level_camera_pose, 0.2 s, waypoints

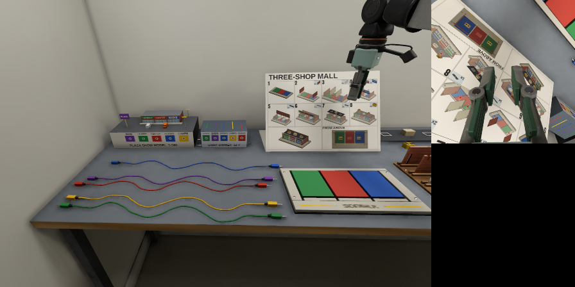R 437 196 637, -1 100 2, -76 0 -65, 21. Base. Camera 421, -2 49 87, 100 3 0
R609549409499600502424500435021 B500500500

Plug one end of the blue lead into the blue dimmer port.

R604552408499600503412500452021
